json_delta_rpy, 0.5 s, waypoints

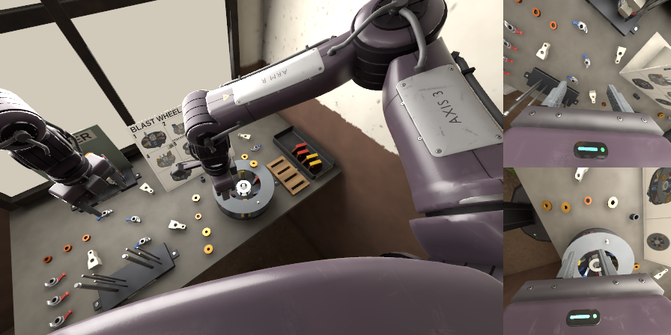R 419 9 951, 0 0 -100, 98 20 0, 42. L 437 307 985, 0 0 -100, 81 -59 0, 78. Base. Camera 126 -13 1478, 55 -12 -83, -21 -98 0

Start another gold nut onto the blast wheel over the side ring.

{"right": {"position": {"x": -54.8, "y": 61.6, "z": -3.1}, "rotation": {"roll": 0.3, "pitch": 0.4, "yaw": 53.6}}, "left": {"position": {"x": 0.3, "y": -0.2, "z": 0.0}}, "base": {"forward": -0.1, "left": 0.0, "turn_left": 0.0}}
